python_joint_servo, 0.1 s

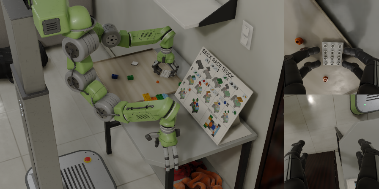R joints 55 -6 45 79 106 163 -31, 311 -530 101, 0 0 -100, 14 99 0, 126, tips 18 -74 147, 18 74 147, -18 74 147, -18 -74 147. L joints -8 35 18 36 146 107 -70, 634 122 10, 0 0 -100, 73 -69 0, 51, tips 19 33 132, 18 -33 133, -18 -33 132, -18 33 133. Torso joints 651. Base. Camera -322 -1700 1439, 32 72 -61, 91 -41 0
right.servo_j([0.966, -0.103, 0.785, 1.377, 1.855, 2.854, -0.546])
right.gripper.move(0.126)
right.move_thumb(0.018, -0.074, 0.147)
right.move_index(0.018, 0.074, 0.147)
right.move_middle(-0.018, 0.074, 0.147)
right.move_ring(-0.018, -0.074, 0.147)
left.servo_j([-0.135, 0.614, 0.307, 0.622, 2.548, 1.864, -1.215])
left.gripper.move(0.051)
left.move_thumb(0.019, 0.033, 0.132)
left.move_index(0.018, -0.033, 0.133)
left.move_middle(-0.018, -0.033, 0.132)
left.move_ring(-0.018, 0.033, 0.133)
torso.move(0.651)
base.move(0.000, 0.000, 0.000)

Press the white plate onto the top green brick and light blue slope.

left.servo_j([-0.129, 0.590, 0.320, 0.636, 2.543, 1.873, -1.225])
left.gripper.move(0.041)
left.move_thumb(0.019, 0.028, 0.131)
left.move_index(0.018, -0.028, 0.131)
left.move_middle(-0.018, -0.028, 0.130)
left.move_ring(-0.018, 0.028, 0.131)
